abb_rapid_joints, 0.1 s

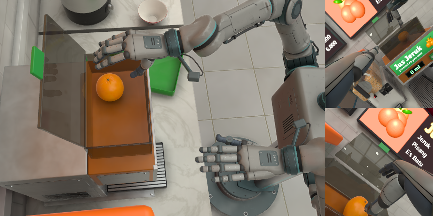R joints 151 8 53 59 -66 -48 61, 683 15 588, 65 10 -76, 75 12 65, 90, tips 15 -5 122, 21 99 120, 4 101 123, -12 101 119, -28 99 100. L joints 150 73 94 123 -57 -109 85, 413 220 503, 47 0 -88, -88 0 -47, 27, tips 56 -103 74, 27 -140 92, 4 -150 97, -17 -141 92, -40 -120 81. Torso joints 835. Camera 601 395 1252, -4 -39 -92, -100 0 4
T_ROB_R: MoveAbsJ [150.6,7.5,52.9,59.3,-65.6,-47.7,61.1], vmax, fine, tool0;
T_ROB_R: g_MoveTo 90.3;
T_ROB_R: Set_thumb [14.6,-5.3,122.4];
T_ROB_R: Set_index [21.5,98.9,120.3];
T_ROB_R: Set_middle [3.8,100.9,123.1];
T_ROB_R: Set_ring [-12.3,100.9,119.4];
T_ROB_R: Set_little [-28.4,98.7,100.0];
T_ROB_L: MoveAbsJ [149.7,72.5,93.9,122.6,-56.6,-109.2,85.1], vmax, fine, tool0;
T_ROB_L: g_MoveTo 26.5;
T_ROB_L: Set_thumb [55.6,-103.5,74.5];
T_ROB_L: Set_index [26.9,-140.3,92.3];
T_ROB_L: Set_middle [4.3,-149.7,96.9];
T_ROB_L: Set_ring [-17.4,-141.4,92.3];
T_ROB_L: Set_little [-40.0,-120.5,80.9];
Set_torso [834.8];

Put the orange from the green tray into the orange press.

T_ROB_R: MoveAbsJ [159.1,12.0,52.0,71.3,-69.4,-47.8,68.8], vmax, fine, tool0;
T_ROB_R: g_MoveTo 90.8;
T_ROB_R: Set_index [21.5,99.0,120.2];
T_ROB_R: Set_middle [3.9,100.7,123.2];
T_ROB_R: Set_ring [-12.4,100.6,119.3];
T_ROB_R: Set_little [-28.3,98.7,99.6];
T_ROB_L: g_MoveTo 26.1;
T_ROB_L: Set_thumb [55.8,-103.3,74.7];
T_ROB_L: Set_index [26.8,-140.0,91.9];
T_ROB_L: Set_middle [4.3,-149.8,96.8];
T_ROB_L: Set_ring [-18.0,-141.7,92.3];
T_ROB_L: Set_little [-39.9,-120.4,80.7];
